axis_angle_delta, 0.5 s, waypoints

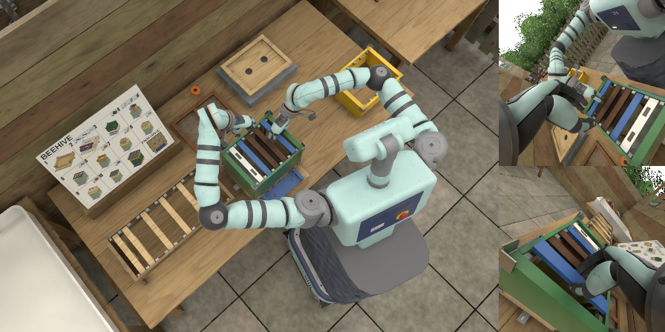R 427 160 199, -3 2 -100, -26 96 3, 17, tips 12 23 104, 17 52 105, 4 53 105. L 425 300 381, 0 0 -100, 0 100 0, 26, tips 12 -20 105, 18 -59 105, 3 -59 105. Base. Camera -130 537 1740, 30 -14 -94, -44 -90 -1

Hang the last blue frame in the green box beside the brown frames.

right position: 0.3 0.1 -0.2; gripper: 0.2; thumb: 0.2 1.7 -0.5; index: 0.0 -1.1 -0.4; middle: -0.1 -0.6 -0.2
left position: 0.0 0.0 0.0; gripper: 2.5; thumb: 0.0 0.0 0.0; index: 0.1 0.0 0.0; middle: 0.0 -0.1 0.0
base: 0.0 0.0 0.0
